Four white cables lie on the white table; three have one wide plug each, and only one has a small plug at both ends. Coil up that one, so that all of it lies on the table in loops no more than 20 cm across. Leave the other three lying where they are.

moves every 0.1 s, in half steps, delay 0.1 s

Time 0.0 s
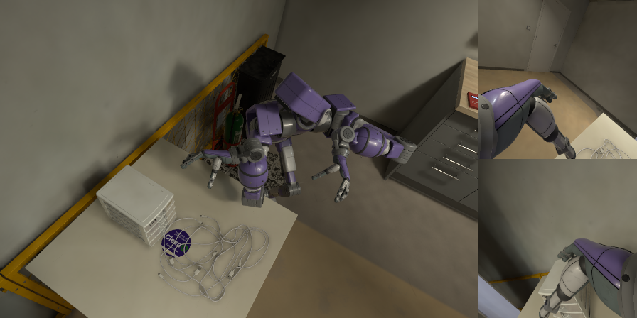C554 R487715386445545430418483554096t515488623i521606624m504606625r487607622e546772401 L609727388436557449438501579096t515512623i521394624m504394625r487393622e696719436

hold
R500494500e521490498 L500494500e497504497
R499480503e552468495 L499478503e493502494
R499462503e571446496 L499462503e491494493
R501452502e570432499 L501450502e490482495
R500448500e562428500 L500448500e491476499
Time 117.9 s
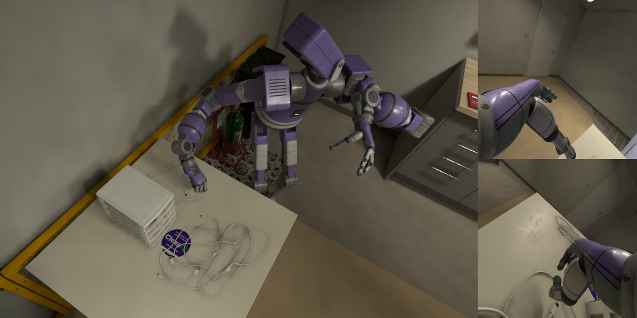C554 R485794416493598482573493432007t518531606i518562607m507543573r490540565e494736507 L608680388436557449438501579096t515512623i521394624m504394625r487393622e692683441

R505508481t500501500i500499500m500500501
Rt500500501i500501501r500500501
hold
hold
R503516501
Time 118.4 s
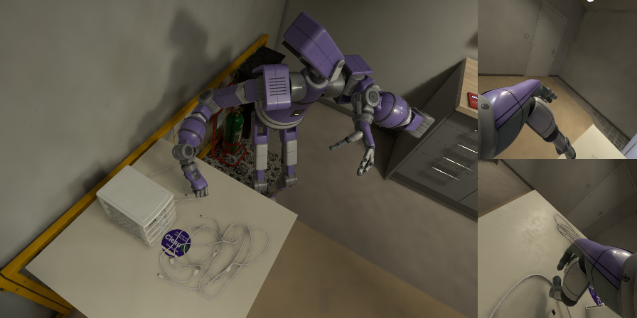C554 R486796413493598482573493432006t517532606i518563608m507543574r490540566e493736503 L609679388436557449438501579096t515512623i521394624m504394625r487393622e692683441

R505532502
R504534500
R504528499
R501522497
R499516498
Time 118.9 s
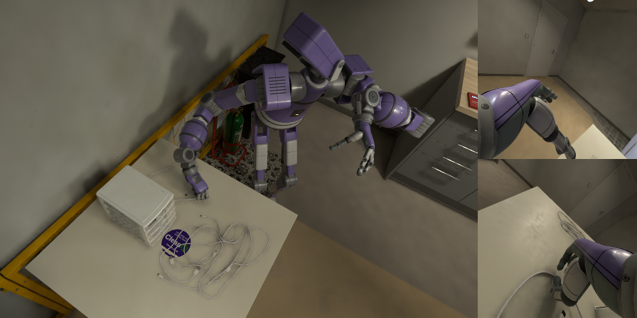C554 R487803413493598482573493432006t517532606i518563608m507543574r490540566e495739502 L609679388436557449438501579096t515512623i521394624m504394625r487393622e692683441

R499510498
R500506500
hold
R500502500
hold
hold
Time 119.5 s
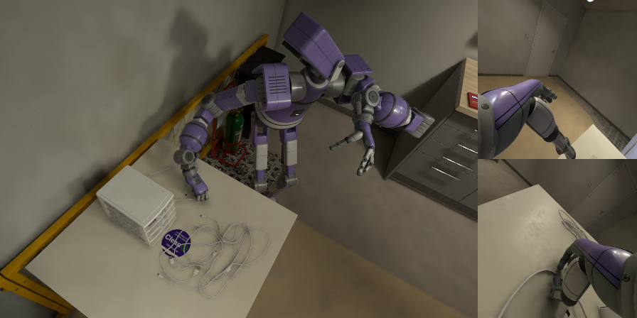C554 R487805413493598482573493432006t517532606i518563608m507543574r490540566e495740501 L609679388436557449438501579096t515512623i521394624m504394625r487393622e692683441

Rt500503500i500497500
Rt500505500i500495500
Ri500495500
Ri501495500
Ri501495500
Rt500501500i501495500
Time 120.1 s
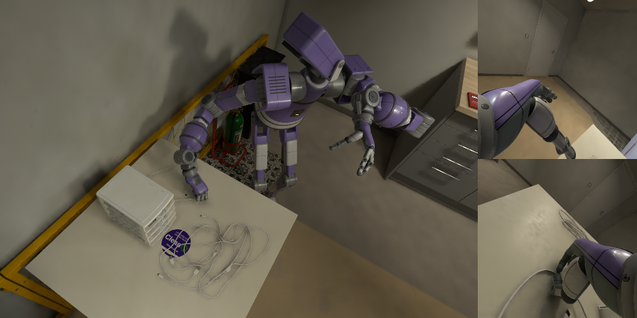C554 R487805413493598482573493432000t518537606i519557608m507543574r490540566e495740501 L609679388436557449438501579096t515512623i521394624m504394625r487393622e692683441

Rt500502500i500495500
Rt500502500
Rt500504500i500498499
Rt500504500i501495499
Rt500505499i501495498
Rt500501499i500498499
Rt501505497i501495497m500500498r500500498
R498500501502502499500i501495496m500500497r500500497
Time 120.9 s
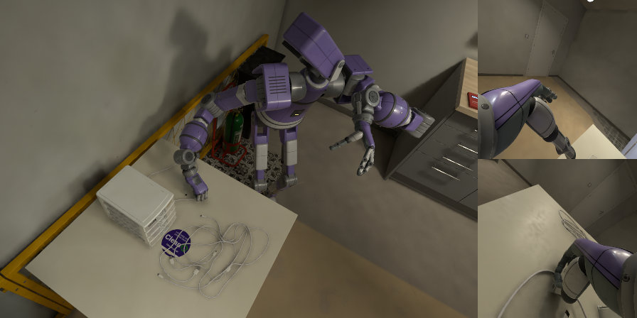C554 R487805413493598482573493432000t517539607i519552609m507543574r490540566e495740501 L609680388436557449438501579096t515512623i521394624m504394625r487393622e692683441

R496486501500508500500m500500497
R495470504498514501500m500500497r500500497
R497454510500520500500i501495497m500500497r500500497
R498444516500526500500t501504498i501496498m500500497
R500444517500532500500m500500497r500501498
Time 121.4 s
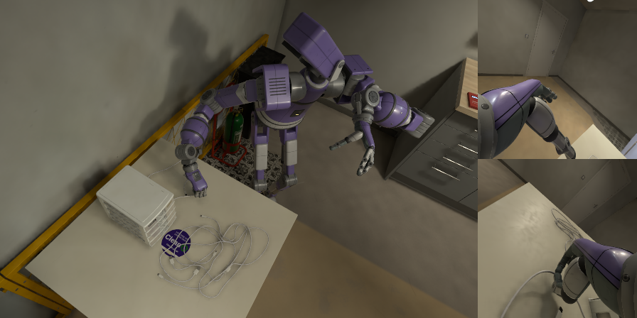C554 R486797414491598483564493424000t517539607i519552609m507544569r490540561e495738505 L608679388436557449438501579096t515512623i521394624m504394625r487393622e692683441

R503454518500534500500t500504498m500500499
R502462516500536500500r500501500
R501468514499538503500
R501470514499538503500i500495497
R501470514501538502500i500496497m500500499r500500499
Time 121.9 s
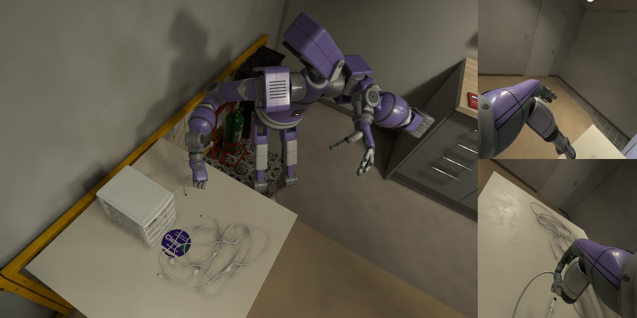C554 R486786419485598487535493407000t518539607i519552609m507544568r490542560e500735517 L608680388436557449438501579096t515512623i521394624m504394625r487393622e692683441

R501470514500538500500
R499468513498538501500t501505497i501495497
R496470512499538503500m500501499
R495472510501540502500t501504497i501496497
R495476508501538502500
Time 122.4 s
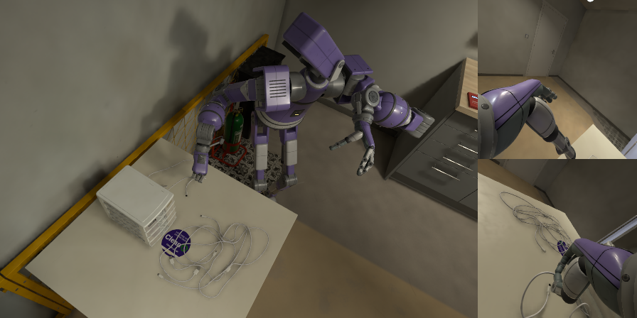C554 R485778423480598493501493400000t517539607i519552609m507544566r490541559e510740522 L609679388436557449438501579096t515512623i521394624m504394625r487393622e692683441

R496480506501538502500t500504498m500500501e534536483
R495484504501538502500
R495486504501540502500r500500501e515524479
R497488503503538501500e497512482
R496488501502538499500m500499501e499516475
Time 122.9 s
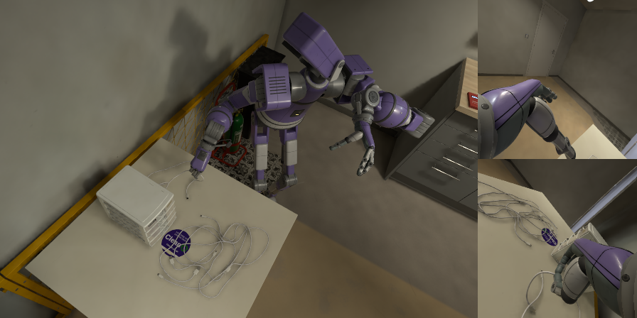C554 R484773425478597501465493407000t518539607i519551608m507544567r490541560e517748517 L609680388436557449438501579096t515512623i521394624m504394625r487393622e692683441

R494488500500538500500
R494488500501538502500
R493488503501540502500
R493488503501538502500
R494490500503532501500m500501499
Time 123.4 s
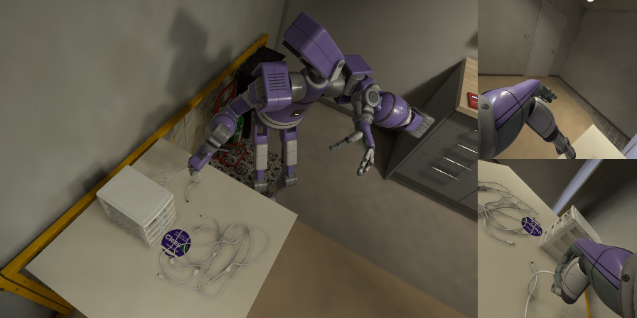C554 R482770426479597509434493425000t518539607i519551608m507543568r490541560e519754508 L609680388436557449438501579096t515512623i521394624m504394625r487393622e692683441

R495492498503526501500t501505497r500500499e511522455
R496494500500520500500m500501498
R498496501500514500500t500504498m499500500
R498496501500508500500
Rr500500501
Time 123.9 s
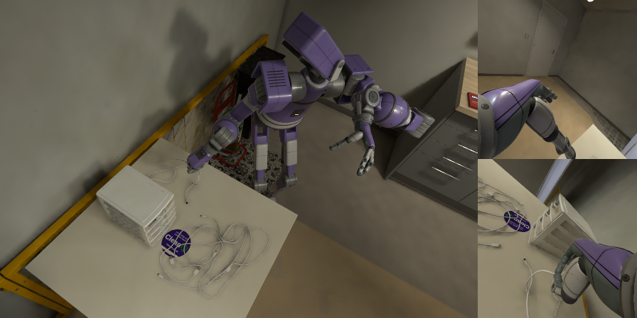C554 R481768426481597513420493440000t518539607i519551608m506544567r490541559e521759499 L609679388436557449438501579096t515512623i521394624m504394625r487393622e692683441

R499500498m500500501
hold
hold
R492508495500496500500
R481518490499492498500
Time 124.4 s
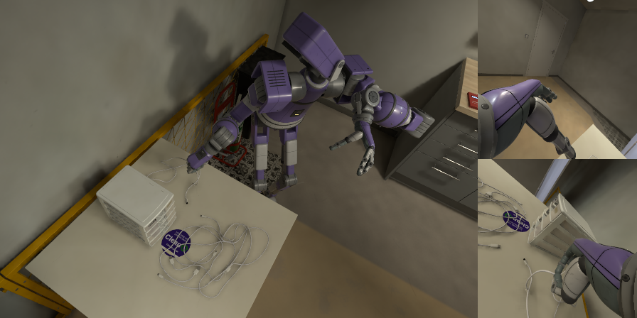C554 R481768426481597513420493440000t518539607i519551608m506544567r490541560e521759499 L609679388436557449438501579096t515512623i521394624m504394625r487393622e692683441

R472530483497486497500
R468540478495482498500
R470548477495480498500
R472550479497480497500
R478546483497474497500
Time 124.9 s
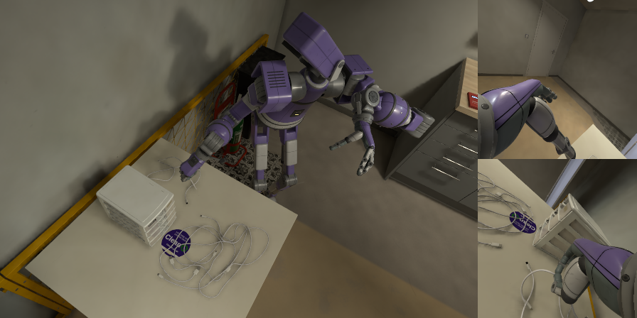C554 R474778420482598508430493429000t518539607i519551608m506544568r490541560e519757501 L609679388436557449438501579096t515512623i521394624m504394625r487393622e692683441

R484540487497468497500
R490536491497464497500t501505497m500500499r500500499
R491536493497464497500i501495497m500500498r500501498
R492536495497464499500
R495536498499464498500m500500498
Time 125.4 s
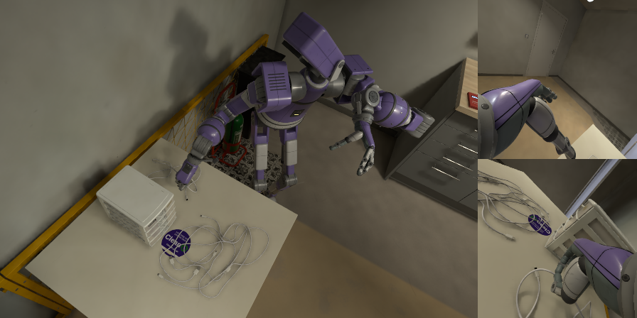C554 R470788417483599501454494412000t518539607i519551608m506544566r490542559e514753507 L609679388436557449438501579096t515512623i521394624m504394625r487393622e692683441

R498536501499464496500r500500499
R501536502497464497500t500506497
R502534506497464499500
R504532509500464500500
R504528509500470500500
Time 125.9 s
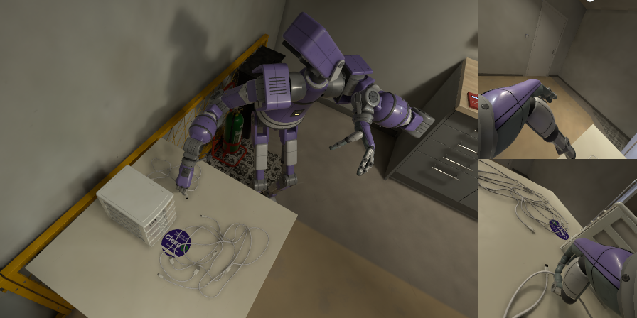C554 R470798417485599495485493401000t518539607i519551608m506544565r490542558e505744512 L609679388436557449438501579096t515512623i521394624m504394625r487393622e692683441

R505524509500476500500t500504498i500496498
R507516508500482500500i500497498m500500501r500500501
R505510507499486498500m500500502r500499502
R501506504
R501504502500498500500m500500502
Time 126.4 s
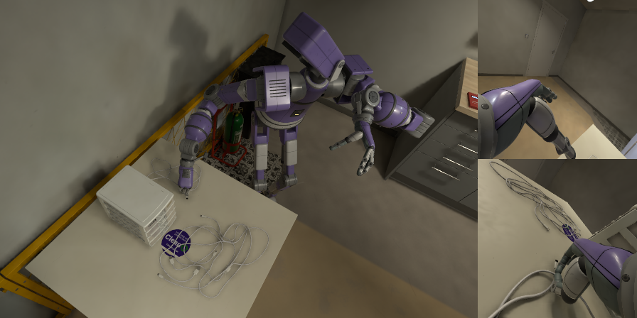C554 R471803419487599493504493400000t518539607i519551608m506544566r490542559e499737513 L609680388436557449438501579096t515512623i521394624m504394625r487393622e692683441

Rr500500501
hold
Rm500500501
hold
hold
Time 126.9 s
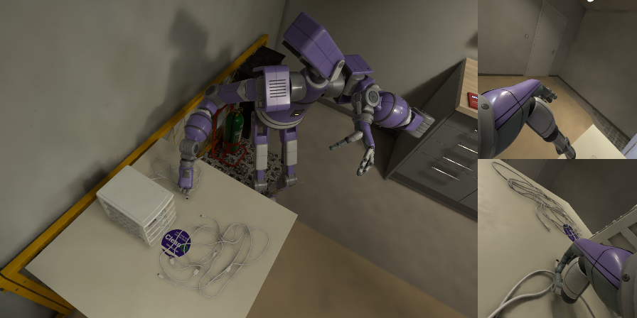C554 R471803419486599493505493400000t518539607i519552608m506544567r490541560e499737513 L608679388436557449438501579096t515512623i521394624m504394625r487393622e692683441

Rt500500499i500502499m500500502r500499502
Rt500492500i499511500m500501503r500499504
Rt499487501i498515500m500501504r500499505
Rt499487500i498514500m500501503r500500504
Ri499508500
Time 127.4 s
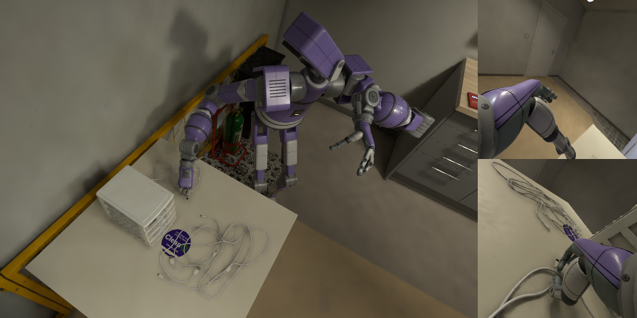C554 R471803419486599493504493400009t517530607i518563608m506545571r490540564e499737513 L609679388436557449438501579096t515512623i521394624m504394625r487393622e692683441

Rt500497499m500500502r500500501
Rm500499502
hold
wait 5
R500498500
R499496498
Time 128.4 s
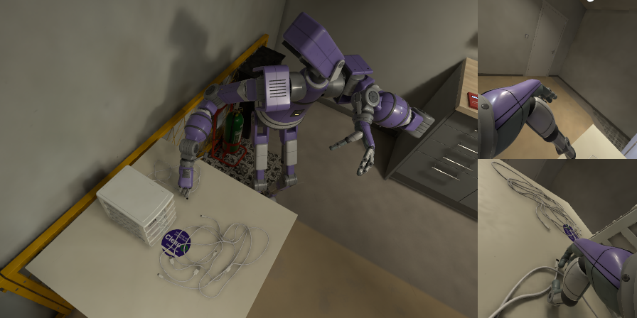C554 R471803419486599493504493400016t517525606i517569608m506544574r490540566e499737513 L609679388436557449438501579096t515512623i521394624m504394625r487393622e692683441

R500492500
R500484500
R500478500
R500472500
R500468500
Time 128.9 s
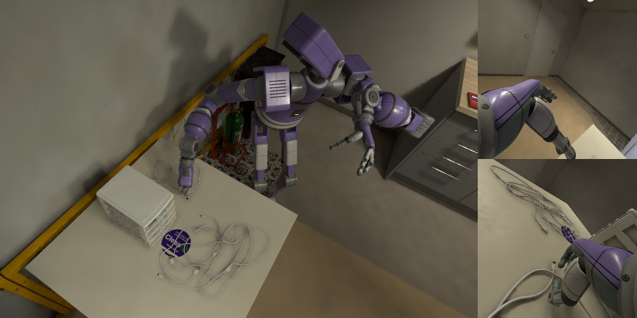C554 R471799419486599493504493400016t517525606i517569608m506544574r490540566e498736514 L609679388436557449438501579096t515512623i521394624m504394625r487393622e692683441

R500478500
hold
hold
hold
R499482503500506500500
R493460505500514500500
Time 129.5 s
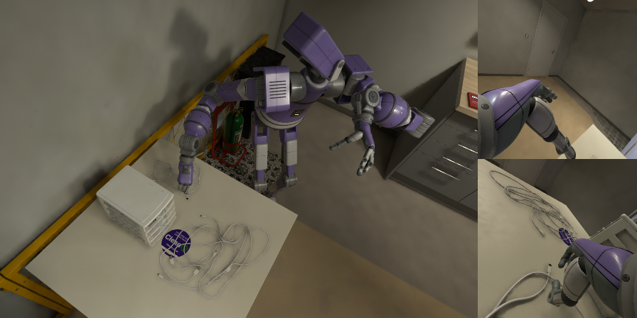C554 R471795419486599493504493400016t517525606i517569608m506544574r490540566e498734515 L608680388436557449438501579096t515512623i521394624m504394625r487393622e692683441

R488438509500522500500
R481422512499528498500
R472416511499532498500
R468418510500534500500
R461422509500536500500
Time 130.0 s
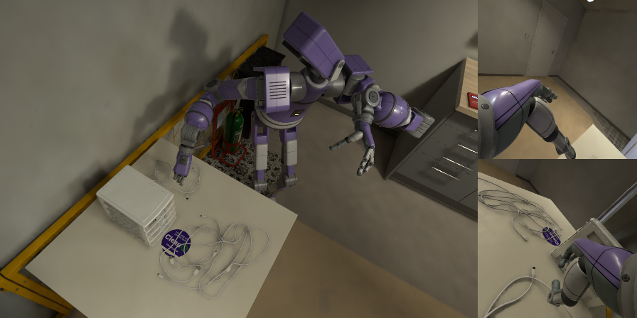C554 R467778421486599495483493402016t517525606i517569608m506544574r490540566e499733518 L609679388436557449438501579096t515512623i521394624m504394625r487393622e692683441

R456426508500536500500
R455434507500532500500
R462450506503526501500
R469464503503520501500
R479476502500514500500
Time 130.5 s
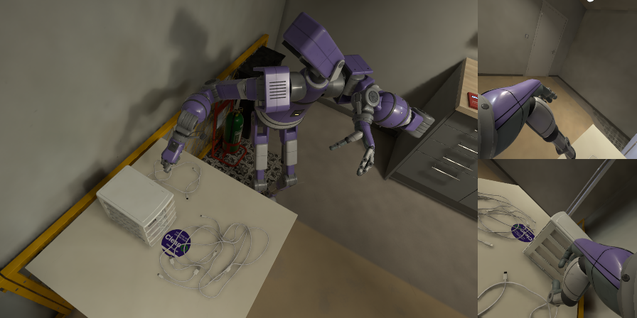C554 R456760424485599500455493411016t517525606i517569608m506544574r490540566e495730515 L608679388436557449438501579096t515512623i521394624m504394625r487393622e692683441

R489488500
R496496500
hold
hold
R499508503501488502500t500503500i500497500
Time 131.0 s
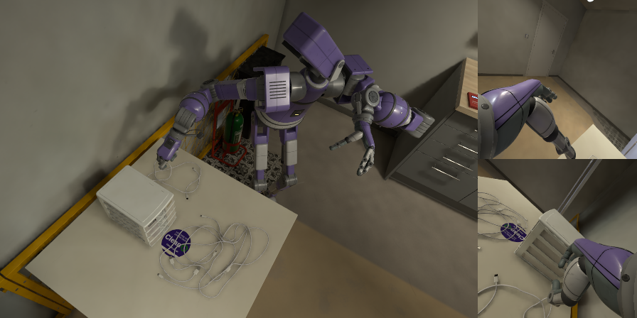C554 R453756424485599501449493414016t517525606i517569608m506544574r490540566e493730514 L609680388436557449438501579096t515512623i521394624m504394625r487393622e692683441

R498516505501474502500t500505500i500495500
R497524510500460500500e505490518
R495528510500446500500i501496500e503486518
R495532510499440503500i500498500
R494532513499442503500t500502500
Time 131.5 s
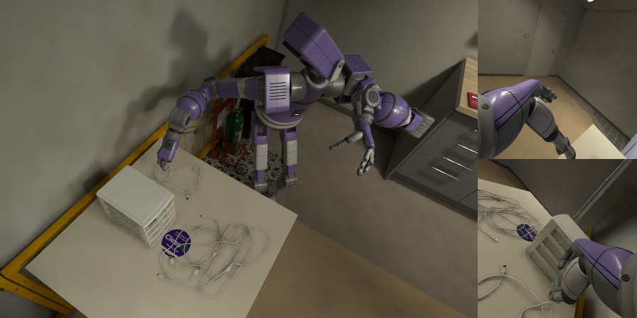C554 R452761426485599497476493403009t517530606i518564608m506544574r490540566e494727517 L609679388436557449438501579096t515512623i521394624m504394625r487393622e692683441

R495532515500442500500t500499499i500498499
R494532513500440500500t501502498i501496498m500500497r500500497
R495536515499440503500t500499500i500499500m500500501r499500500
R494540517499440503500t500502500i500498500m500500499r500500499
R493550522501440502500t500500501i499502501m500500502r500500502
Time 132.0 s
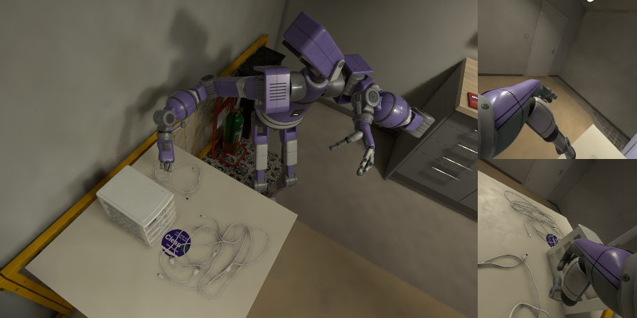C554 R451770429487598488530492405006t517531605i518560607m507544572r490540564e491725515 L608680388436557449438501579096t515512623i521394624m504394625r487393622e692683441

R492558523501440502500
R491564521501442502500
R492564518501442502500
R494556513501452502500
R497550508501466502500
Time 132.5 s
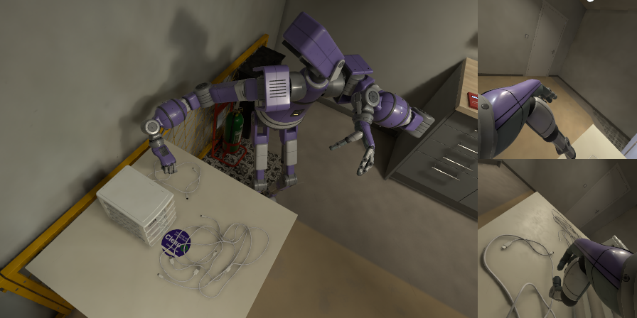C554 R450786434495598482576493435007t517532606i518562608m507544574r490540566e486727501 L609679388436557449438501579096t515512623i521394624m504394625r487393622e692683441

R500544504501480502500
R501534502
R500518500
hold
hold
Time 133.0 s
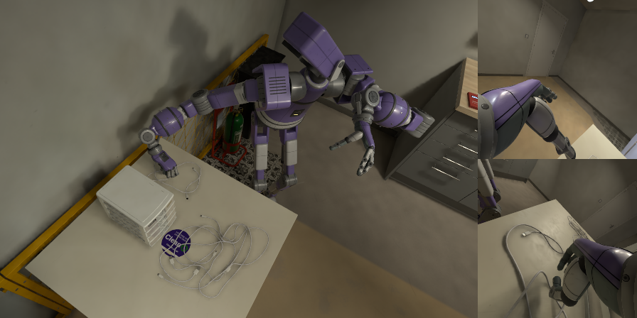C554 R449796435497598482586493449007t517531606i518562608m507544574r490540566e484729493 L608679388436557449438501579096t515512623i521394624m504394625r487393622e692683441

hold
R500516504
R498530507
R497532503
R498528501
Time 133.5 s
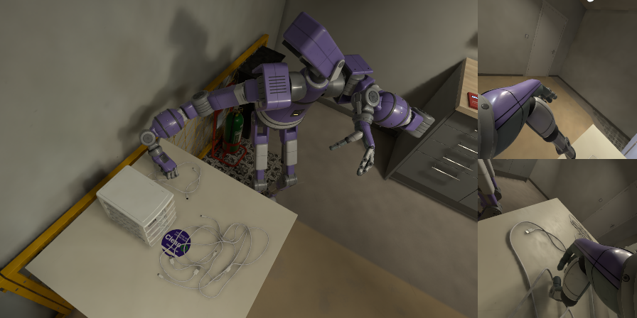C554 R449800436497598482586493449007t517531606i518562608m507544574r490540566e485730492 L609679388436557449438501579096t515512623i521394624m504394625r487393622e692683441

R499520498
R499514498
R499508498
R500508500
hold
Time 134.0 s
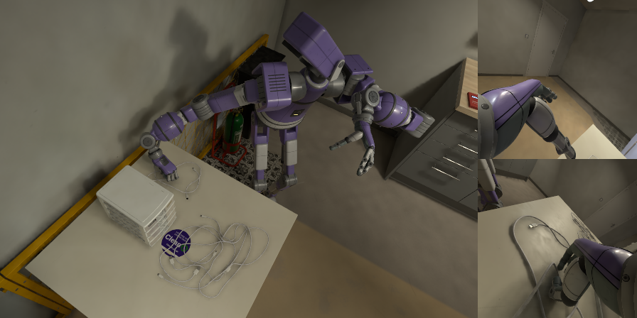C554 R449804436497598482586493449007t517531606i518562608m507544574r490540566e485732488 L608679388436557449438501579096t515512623i521394624m504394625r487393622e692683441

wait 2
Rt500505500i501495500
hold
Ri501495500
Ri500495500
Rt500501500i500495500
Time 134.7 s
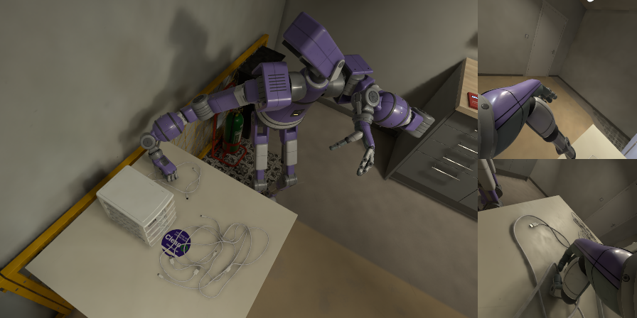C554 R449805436497598482586493449000t517536606i519558608m507544574r490540566e485732488 L609679388436557449438501579096t515512623i521394624m504394625r487393622e692683441

Rt500501500i500495500
Rt500502500i501495499
Rt500503500i501495499
Rt500504500i501495499
Rt500505499i501495498
Rt500502498i500497498
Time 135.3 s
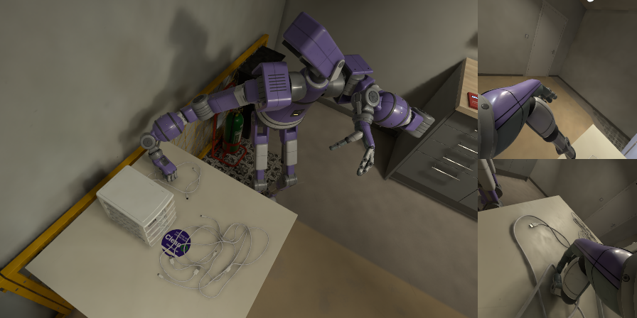C554 R449805436497598482586493449000t518538608i519552609m507544574r490540566e485732488 L609679388436557449438501579096t515512623i521394624m504394625r487393622e692683441

Rt500504497i501496497m500500497r500500497
Rt500503498
Rm500500497r500500497
Rm500500497r500500497
Rm500500497r500501498
Rr500501498
R499492498
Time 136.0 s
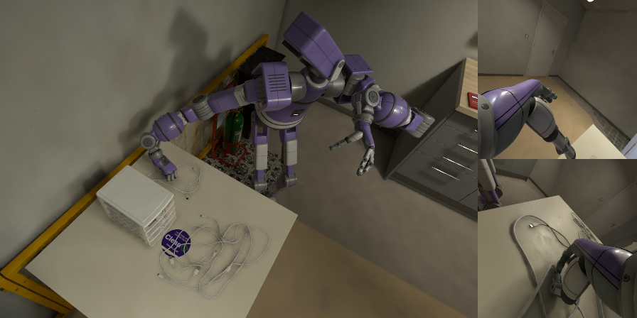C554 R449805436497598482586493449000t518537607i520552608m507544569r490541562e485732488 L609679388436557449438501579096t515512623i521394624m504394625r487393622e692683441

R499478498
R512474504500506500500
R534478510500514500500
R551486517500518500500t500504498
R560496517498518501500m500500499r500500499
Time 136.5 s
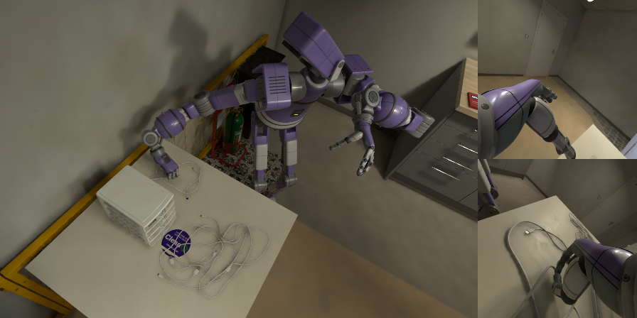C554 R452800437496598482583494444000t518537607i520552608m507544568r490541561e487732497 L608680388436557449438501579096t515512623i521394624m504394625r487393622e692683441

R565502518497516499500i500496497
R563500519499514498500t500505498i500495497m500500498r500500498
R563498519499514498500m500501498r500501498
R566498520499514498500m500501498
R551502515499514498500r500501499e536502544
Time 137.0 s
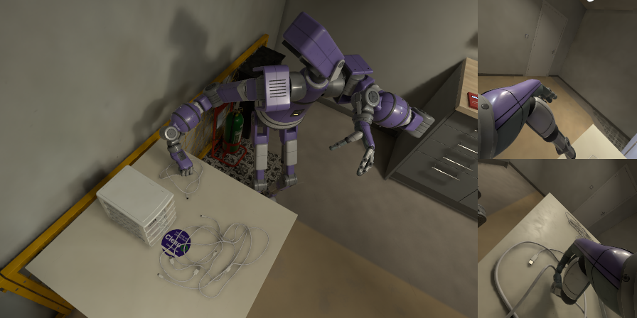C554 R469799441493598483574494433000t518538607i519551608m507544567r490542559e499735515 L608680388436557449438501579096t515512623i521394624m504394625r487393622e692683441

R524512506500512500500m500500499e521504522
R499518498500508500500m500500499r500500499e509508501
R488518496499504498500e498508490
R488510496
R493504498
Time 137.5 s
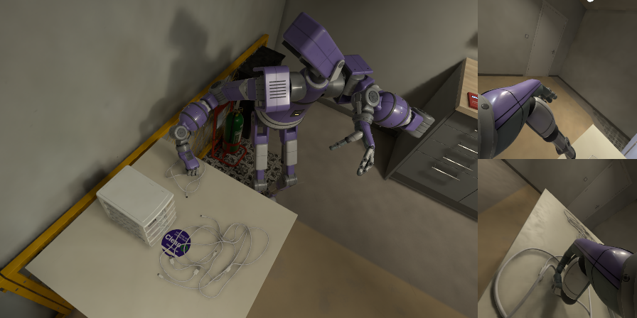C554 R474802443492598484567493426000t518538607i519551608m507545565r490542557e504737520 L608679388436557449438501579096t515512623i521394624m504394625r487393622e692683441

hold
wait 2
Rt500501498i500500498m500500502r500499502
Rt500494501i499509500r500499505
Rt499490500i498515500m500500505r500498508
Rt499489500i498514500m500499504
